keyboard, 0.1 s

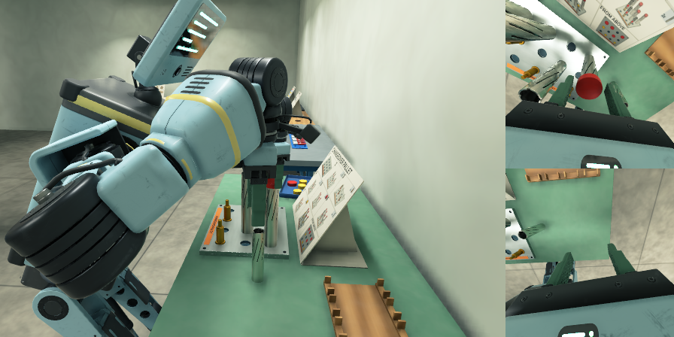R 8 226 503, 0 100 1, 10 1 -99, 65. L 67 315 903, 0 100 0, 31 0 -95, 58. Base. Camera 542, 0 29 96, 100 -2 0

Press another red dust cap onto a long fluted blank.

L> r10
